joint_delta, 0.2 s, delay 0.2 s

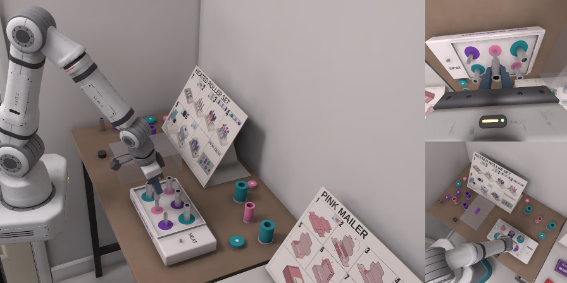R joints 19 9 134 21 26 -52, 455 -99 137, 26 7 -96, -26 97 0, 19. Torso joints 524. Base. Camera 349 -1252 1085, 19 81 -56, 98 -19 5

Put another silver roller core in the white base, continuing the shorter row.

R500535513543456452481 B500500500
